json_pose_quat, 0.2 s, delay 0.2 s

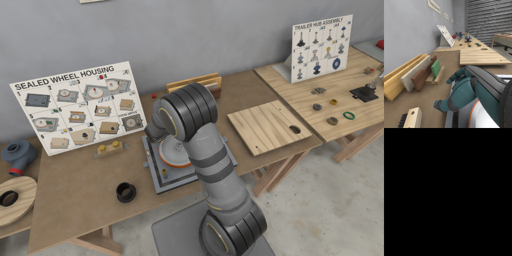R 535 -61 879, 76 -19 -62, -24 -97 0, 31, tips 13 9 104, 13 69 105, 5 36 62. Base. Camera 10 128 1483, 57 -26 -78, -41 -91 0
{"arm": {"position": [0.535, -0.061, 0.879], "rotation": [0.052, 0.894, -0.107, 0.431], "gripper": 0.031, "thumb": [0.013, 0.009, 0.104], "index": [0.013, 0.069, 0.105], "middle": [0.005, 0.036, 0.062]}, "base": [0.000, 0.000, 0.000]}

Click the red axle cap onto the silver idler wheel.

{"arm": {"thumb": [0.012, 0.009, 0.104]}, "base": [0.012, -0.005, -0.060]}
